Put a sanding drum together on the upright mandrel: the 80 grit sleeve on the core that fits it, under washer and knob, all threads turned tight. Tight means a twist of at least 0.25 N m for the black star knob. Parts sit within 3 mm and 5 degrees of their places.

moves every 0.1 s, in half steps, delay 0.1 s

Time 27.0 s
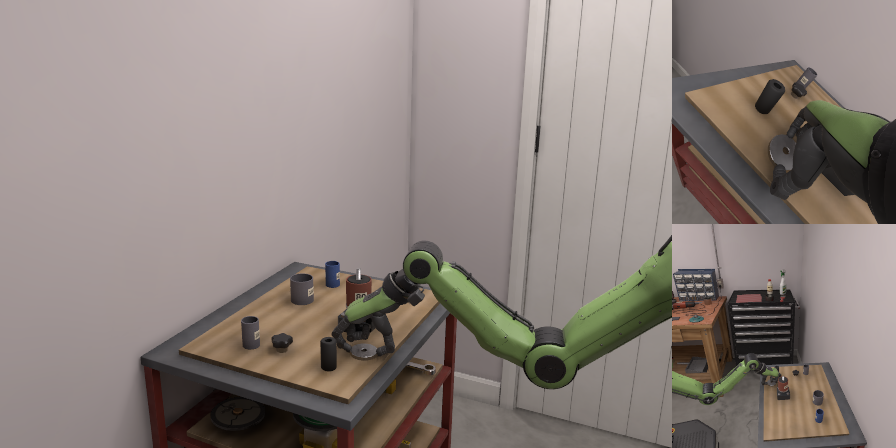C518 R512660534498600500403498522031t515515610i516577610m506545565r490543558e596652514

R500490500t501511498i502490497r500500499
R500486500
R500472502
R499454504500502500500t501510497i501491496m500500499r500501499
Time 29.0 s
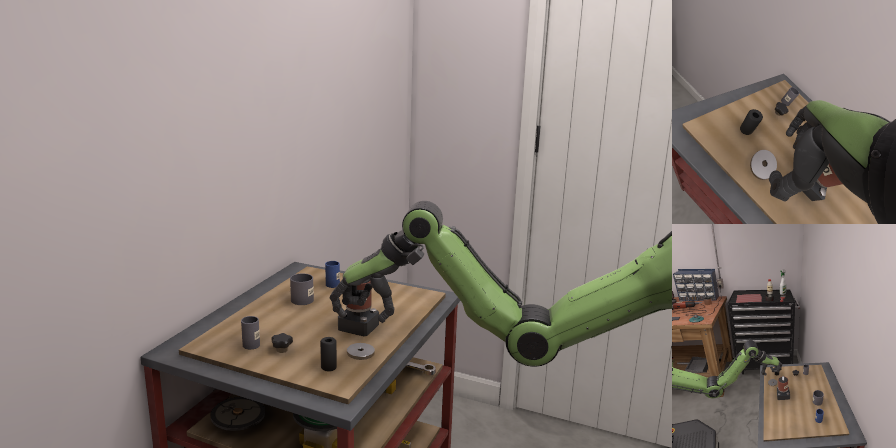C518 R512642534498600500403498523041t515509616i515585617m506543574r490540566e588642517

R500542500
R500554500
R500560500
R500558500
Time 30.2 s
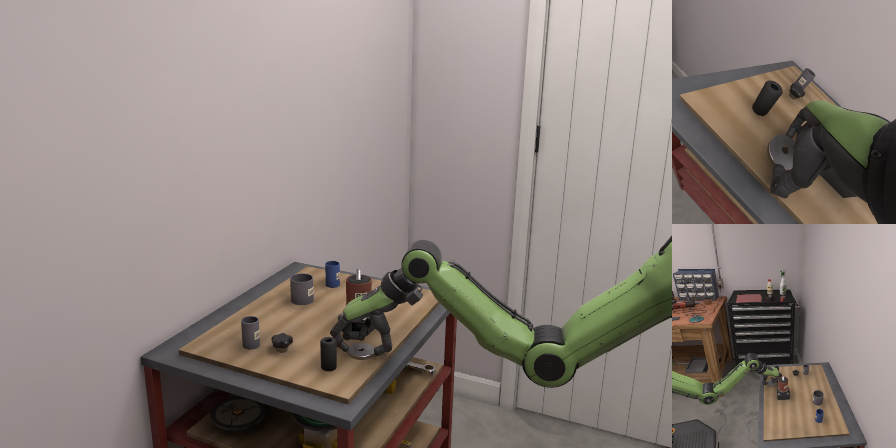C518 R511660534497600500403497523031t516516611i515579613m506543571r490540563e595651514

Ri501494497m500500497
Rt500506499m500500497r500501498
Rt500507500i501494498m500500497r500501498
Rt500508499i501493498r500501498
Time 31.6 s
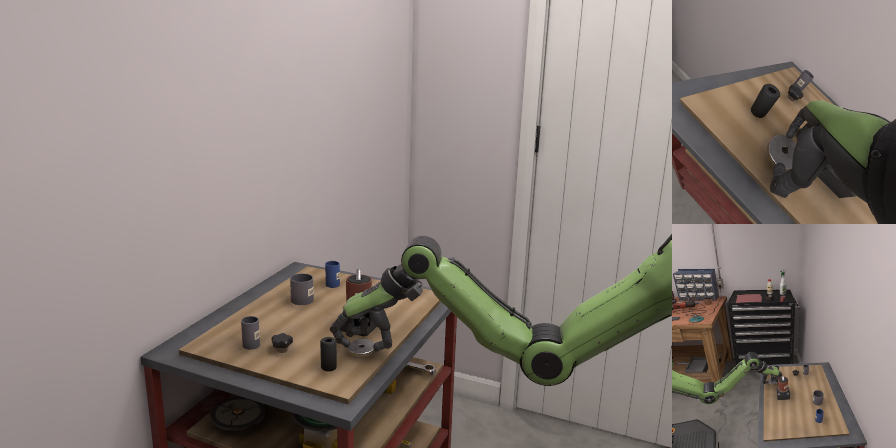C518 R511655534498600500403498523029t516517610i516577611m506545563r490543556e593649515

R500410520500506500500
R502402529500510500500
R501406539500512500500
R500414553500516500500
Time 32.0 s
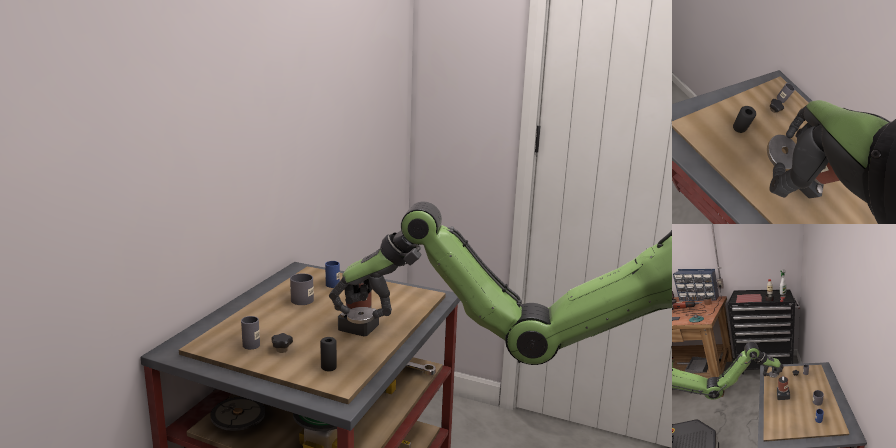C518 R512634541498600501404497529029t516517610i516577611m506545563r490543556e586637521

R500426566500518500500
R499448576500520500500
R501472580500522500500
R502494566500518500500
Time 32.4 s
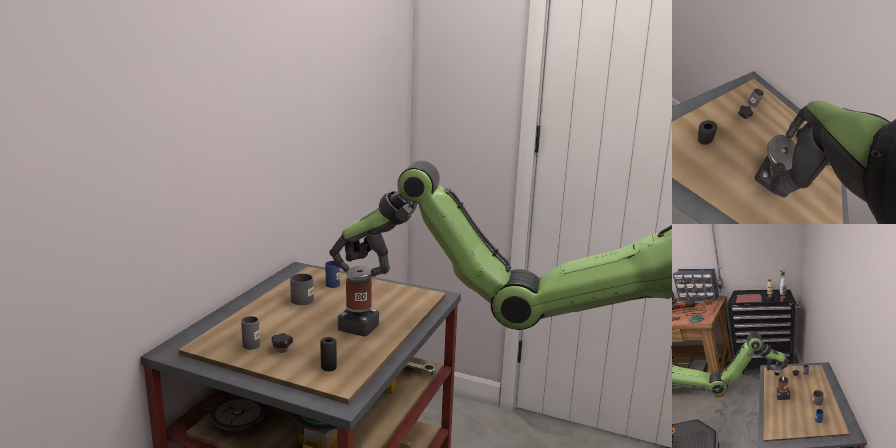C518 R511623556498600501410498543029t516517610i516577611m506545563r490543556e584626531

R502504546500512500500
R501506523
hold
hold
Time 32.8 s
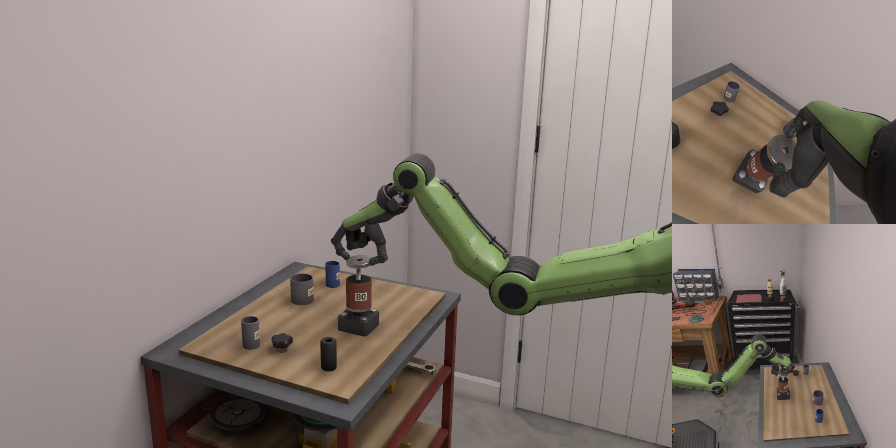C518 R512624562498600501412498548029t516517610i516577611m506545563r490543556e585625534

hold
R500504502499506506500
R500508502497510512500
R502514500497510514500
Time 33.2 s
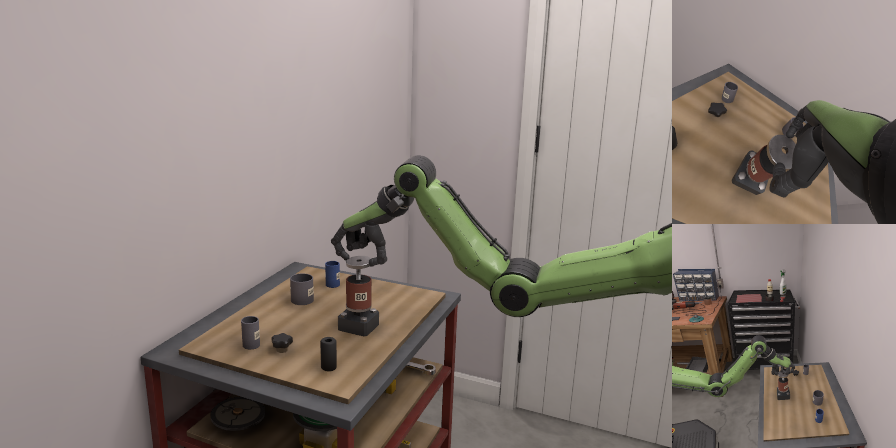C518 R511625562494600500414495552029t516517610i516577611m506545563r490543556e586628534

R502516500500508510500
R500522500499504506500
R500524500500502502500
R500524498
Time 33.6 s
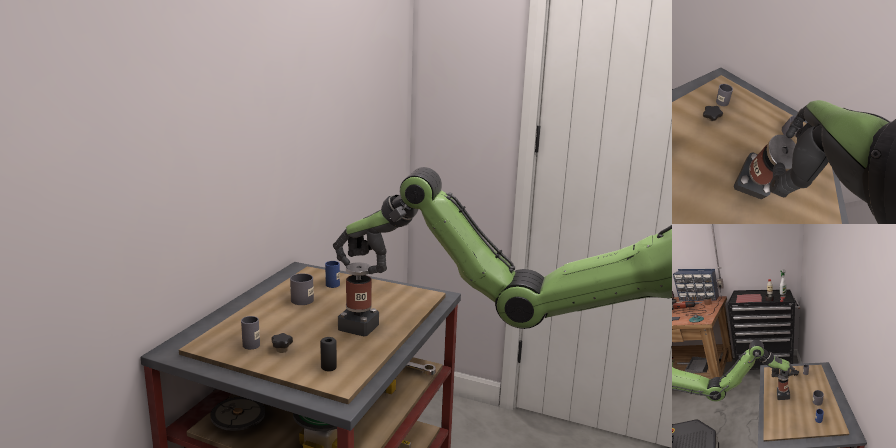C518 R511629562489599500417491555029t516517610i516577611m506545563r490543556e588633533

R500520500
R500510500
hold
hold
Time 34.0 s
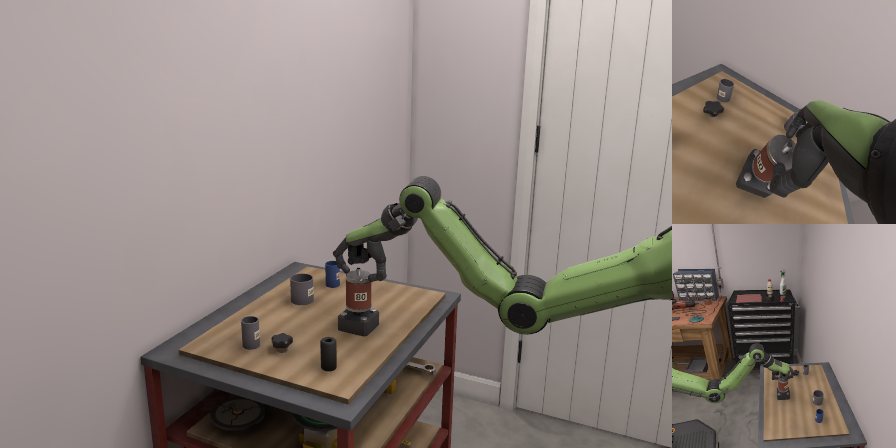C518 R511632562489599500417491555029t516517610i516577611m506545563r490543556e589635533

R500500498
Rt501507502i500493502
Rt501499509i498507511m500499503r500499501
Rt498485514i498525513m500498507r500498504
Rt499473510i499529508m500500507r500499506
Rt497475503i501516501m500500506r500500507
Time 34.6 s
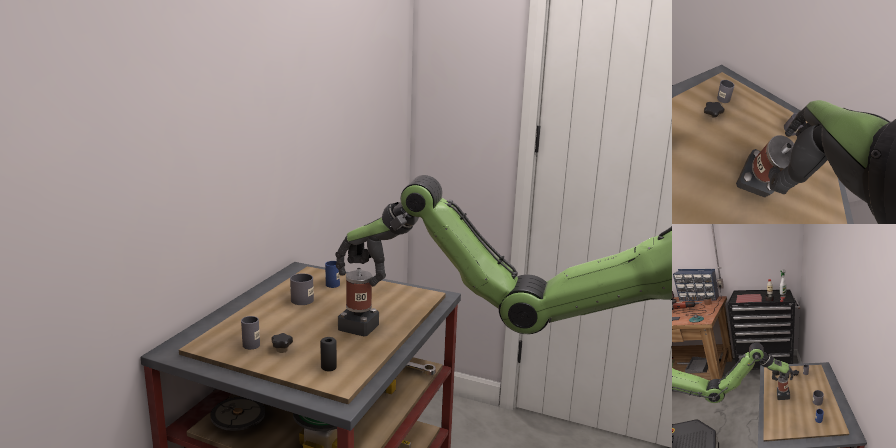C518 R511632562489599500417491555055t515503624i514601624m506544569r490542560e589635533

Rt501486499i501504499m500500505r500499506
Rt500495499i501500500
Rt500498499
hold
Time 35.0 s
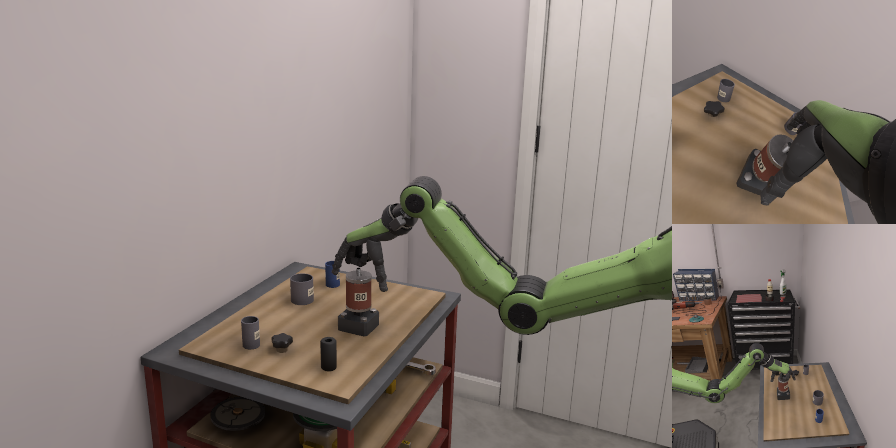C518 R511632562489599500417491555071t515489623i515605623m506544574r490541566e589635533

hold
Rt500499500
hold
hold
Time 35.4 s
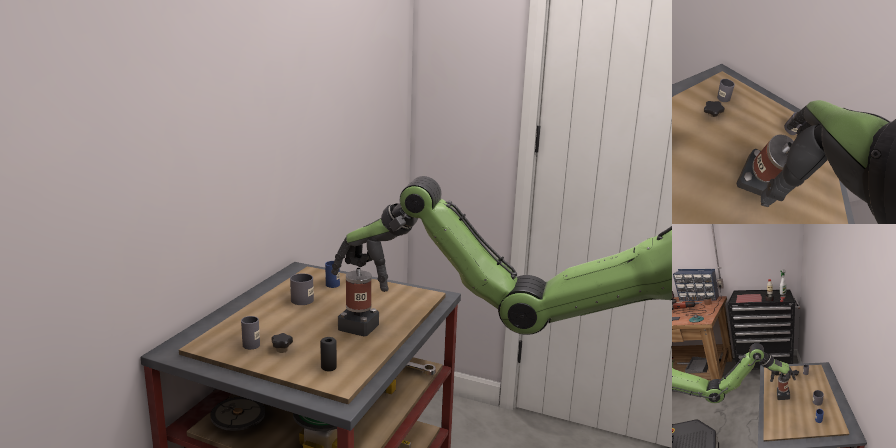C518 R511632562489599500417491555073t515487623i515605623m506544574r490541566e589635533

hold
hold
R495472495500496500500t500504501i499490502
R489448487502490498500t500512502i500482502
R470454469512472492500i500484501
